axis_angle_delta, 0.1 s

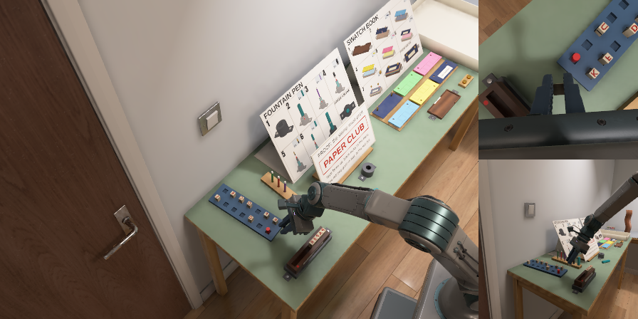R 615 32 99, 43 22 -88, 61 -79 10, 13. Base. Camera 350 627 1389, 33 -48 -81, -88 -47 -7

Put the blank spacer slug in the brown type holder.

position: -3.7 0.5 -0.1; rotation: -0.08 -0.06 1.00 18.1; gripper: 0.0
base: 0.0 0.0 0.0
